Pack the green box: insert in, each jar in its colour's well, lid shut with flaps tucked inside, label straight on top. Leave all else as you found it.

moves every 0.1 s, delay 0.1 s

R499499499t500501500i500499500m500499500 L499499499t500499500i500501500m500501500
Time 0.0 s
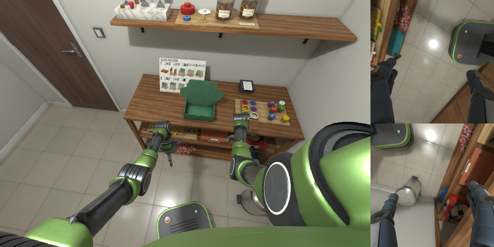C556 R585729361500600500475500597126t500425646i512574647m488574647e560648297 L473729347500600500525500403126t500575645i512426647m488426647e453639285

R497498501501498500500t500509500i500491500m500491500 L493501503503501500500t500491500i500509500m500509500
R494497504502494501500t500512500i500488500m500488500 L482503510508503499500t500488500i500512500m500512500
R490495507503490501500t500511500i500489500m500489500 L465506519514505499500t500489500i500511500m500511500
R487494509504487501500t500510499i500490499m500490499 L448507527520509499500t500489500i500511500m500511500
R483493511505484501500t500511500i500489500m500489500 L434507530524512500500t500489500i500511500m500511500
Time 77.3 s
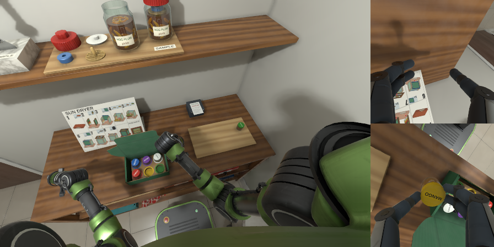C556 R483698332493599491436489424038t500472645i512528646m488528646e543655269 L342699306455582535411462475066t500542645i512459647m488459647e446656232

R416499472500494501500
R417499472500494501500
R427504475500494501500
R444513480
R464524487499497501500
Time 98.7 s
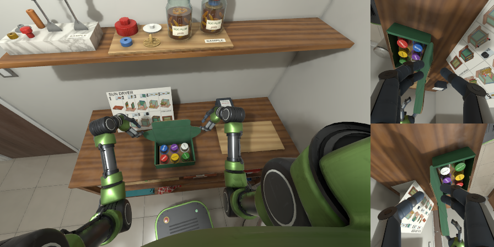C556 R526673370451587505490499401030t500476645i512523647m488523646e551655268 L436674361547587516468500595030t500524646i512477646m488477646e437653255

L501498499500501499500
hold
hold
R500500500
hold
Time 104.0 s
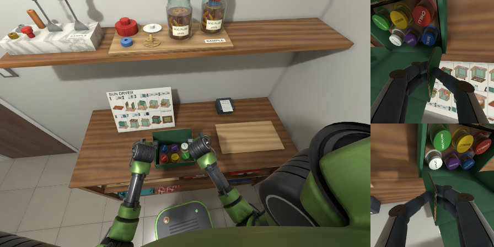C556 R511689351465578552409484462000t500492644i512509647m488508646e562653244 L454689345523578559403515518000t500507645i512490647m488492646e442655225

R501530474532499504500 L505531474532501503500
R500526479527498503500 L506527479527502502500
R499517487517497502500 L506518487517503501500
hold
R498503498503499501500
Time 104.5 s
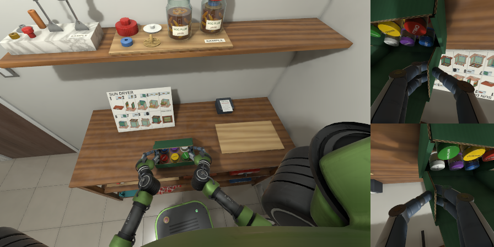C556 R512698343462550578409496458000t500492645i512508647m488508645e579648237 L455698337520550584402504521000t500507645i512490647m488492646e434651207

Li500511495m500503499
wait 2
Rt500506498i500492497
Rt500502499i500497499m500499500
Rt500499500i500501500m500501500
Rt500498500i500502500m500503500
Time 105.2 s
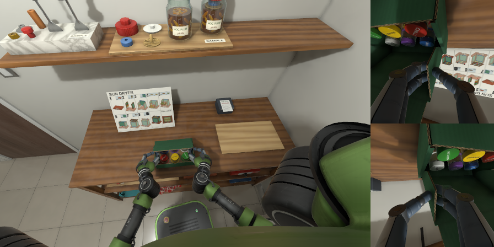C556 R512699342462548579409497458000t500491645i512509648m488508645e580647237 L455699336521548585402503522000t500507645i512490647m488492646e434651206

Rt500497500i500503500m500504500
Rt500497500i500504500
Rm500501500
hold
R501499498m500499500
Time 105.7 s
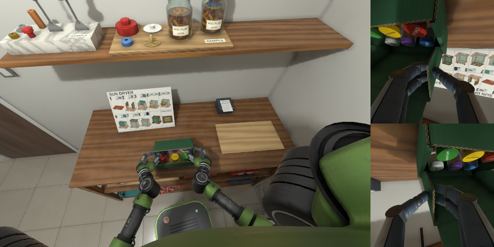C556 R512699342461548579410497458008t500487645i512513648m488512645e580647237 L455699336521548585402503522000t500507645i512490647m488492646e434651206

R502493488t500500499 Li500512495m500502500
R503486478500500501500
R507480474499503506500
R511477476498508513500
R517474481497513522500i500501499
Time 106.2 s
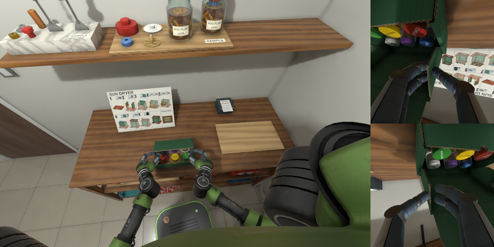C556 R513694336461547579409493459008t500487644i512514648m488511645e585645237 L455699336521548585402503522000t500507645i512490647m488492647e434651206

R520472487496517529500t500499501m500502501
R521471491495520533500
R520472494494521535500t500499501m500502501
R515472495494522536500t500499501m500502501
R509471497494522536500
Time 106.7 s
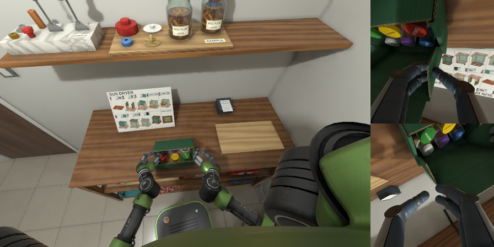C556 R520683332464537586413453484011t500486645i512514647m488513646e593640232 L455699336521548585402503522000t500507645i512490647m488492647e434651206

R499469500495521535500
R489466503495520534500
R476464506495520534500
R465463508494520535500
R456466509494520534500 Lt500491497i500513494
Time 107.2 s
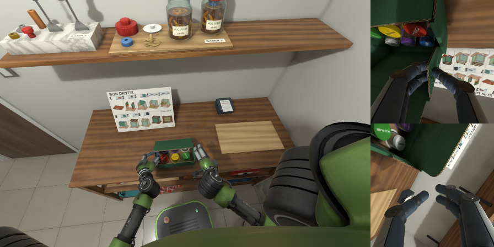C556 R517669333476528593446417511012t500485646i512514647m488514647e592640232 L455699336521548585402503522000t500507645i512490647m488492647e434651206

R451471508494520533500
R445480504495516527500
R440489501497512521500
R442497499498509515500
R448502498498507512500
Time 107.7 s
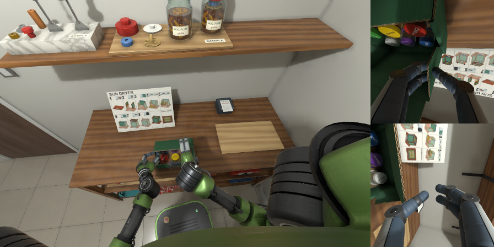C556 R496660335487527595487404525012t500485646i512514647m488514647e578651248 L455699336521548585402503522000t500507646i512490647m488492647e434651206

R464510500499504508500
R479517500501502504500
R492521495505500502500
R499521488509499502500
R503521482513500502500
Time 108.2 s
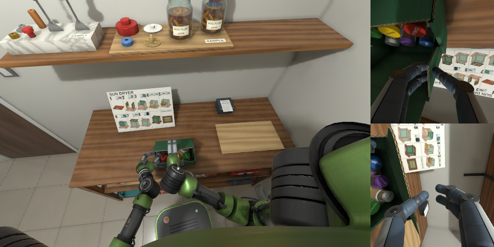C556 R484665334490524597497403524010t500486645i512514647m488514647e568654256 L456699336521548585402503522000t500507646i512490647m488492647e434651206

R503521481515500502500
R502516487512500501500t500495501
R502510493t500494501
Rt500492502
Rt500491503
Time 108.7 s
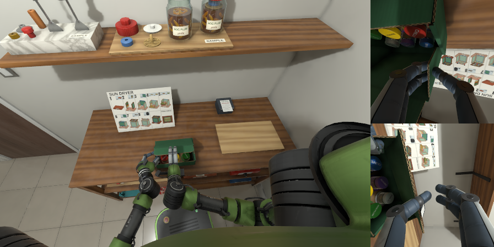C556 R485671328490509599499400509007t500490644i512515647m488514647e574652257 L455699336521548585402503522000t500507646i512491647m488492647e434651206

Rt500490503
Rt500490503
Rt500489503 Lt500492496i500511494m500502499
Lt500496499i500505498m500501500
Rt500489503 L502498500t500501500i500499500m500499500
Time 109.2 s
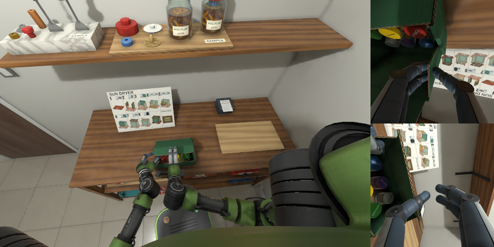C556 R485671328490509599499400509010t500487645i512515647m488514647e575652257 L455699336521548585402503522000t500508646i512491647m488492647e434651206

L503497498t500501500i500498500m500498500
Rt500490503 L503496495t500502500i500497500m500497500
L503492488t500503499i500496500m500496500
L503487478t500509499i500492500m500492500
L493484478496502498500t500518498i500485500m500484500
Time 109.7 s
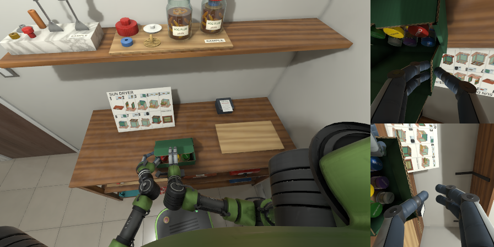C556 R485671328490509599499400509013t500484646i512515647m488514647e575652258 L456697334521548585403503522007t500512646i512487647m488488647e433650205

L477484488491505495500t500524499i500478500m500478500
L465485500486508492500t500525500i500474500m500474500
Rt500493502 L462487511484510491500t500525500i500472500m500472500
L464488520483511490500t500519500i500479499m500479499
L472492529480513488500i500488499m500487499
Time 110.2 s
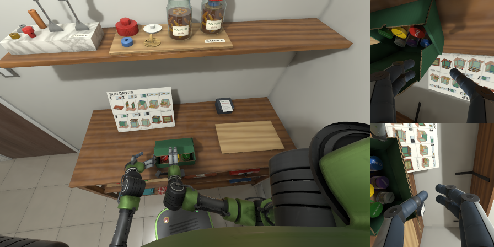C556 R485671328490509599499400509014t500483646i512515647m488514647e575652258 L446692331532559574405516528074t500546646i512454648m488455647e441648199

Rt500494501 L483498538475517485500
L497504546470521482500
Rt500495501 L507509553467523481500
L513510555466523481500
L516511555466521481500
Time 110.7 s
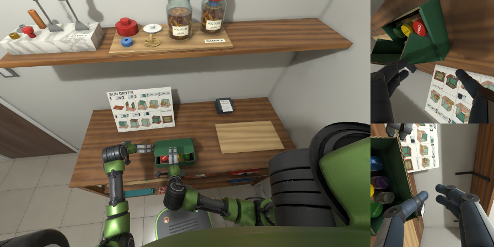C556 R485671328490509599499400509013t500484645i512515647m488514647e575652258 L442694347561569538421549537089t500554646i512447647m488447646e445656232

L520511550469519483500
Rt500495502 L527513544473516486500
L535516534480512489500
L546520522488507494500
L551522511
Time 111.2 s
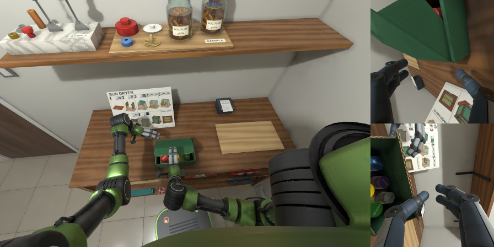C556 R485671328490509599499400509011t500486645i512515647m488514647e575652257 L453700365580560495444578529089t500554646i512447647m488447646e435645276

L550520504
R501502500502500500500t500493502 L542516500
R501506497504499500500 L530512497
R501511495506499500500 L520509494
R502516493508500500500 L512504494501501500500
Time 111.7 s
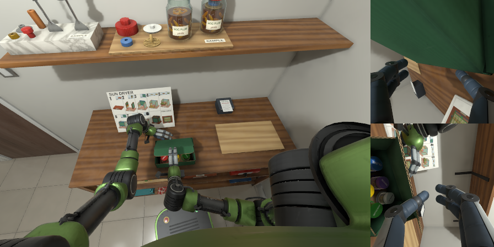C556 R485672327489507599500400507011t500485645i512515647m488514647e575652257 L470707366580559492445579528089t500554646i512447647m488447646e440643282

R502519493509500501500 L506500496502501500500
R501522494509500501500 L503498497502502500500
R501523497508500500500t500492502 L502498496503502499500
R501524501506500500500 L503497495503502499500
R500523505505500500500t500490503 L503497494502502499500t500496500
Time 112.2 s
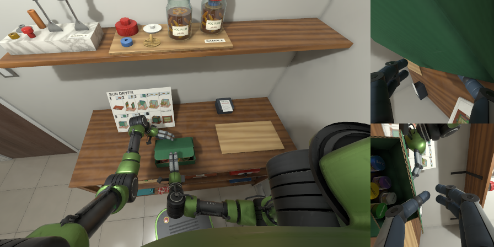C556 R485679324489497599501400497009t500487645i512515647m488514647e576652259 L472707365580559492446578532093t500558645i512447647m488447646e441644280

R500521507t500490503 L503497494502502499500t500494501
R499519508t500491503 L503497494501502499500t500492501
R499517508 L502498494501502499500t500491501
R500516508499500500500t500496501 L502498495501501500500t500490501
R500515507498500500500 L501499495501501500500t500489501
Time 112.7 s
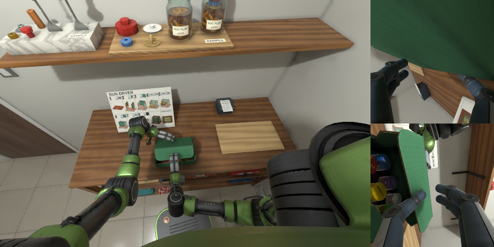C556 R485687326489494599501400494017t500480647i512515647m488514647e574653258 L473706364580559492447577536095t500559645i512447647m488447646e442645276

R500513506497500500500t500499500 L501500495501501500500t500489501
R500510504496500500500 L501500495502501500500t500489501
R500507503496500499500t500498501 L501500495503501500500t500489501
R500505502t500498501 L501500495503501501500
R500503501498500500500 L501500495503501501500t500491501
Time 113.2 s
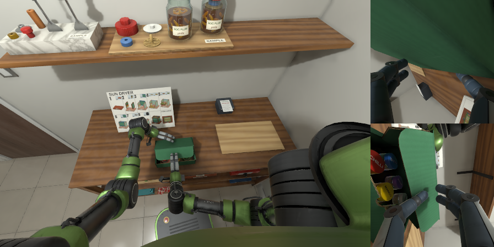C556 R485692328490498599500400498013t500484646i512515647m488514647e573653258 L473706363580560493447575540090t500554645i512447647m488447646e442646274

Rt500497501 L501500495
R500501500499500500500
Lt500492501
Rt500495501
hold
hold
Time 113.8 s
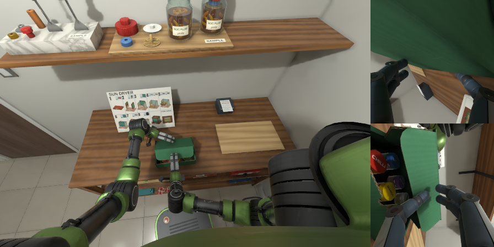C556 R485692328490500599500400500011t500486645i512515647m488514647e572653257 L473706363579561494447573543089t500553646i512447647m488447646e442647272

R502502503499499500500t500494502 L501500496501501500500t500493501
R504504506497499500500 L501500495504502500500
R504509506496499499500 L501501493506502501500
R504513503496499499500 L501502492508503502500
R503517501496499499500 L501503491509504503500t500496500
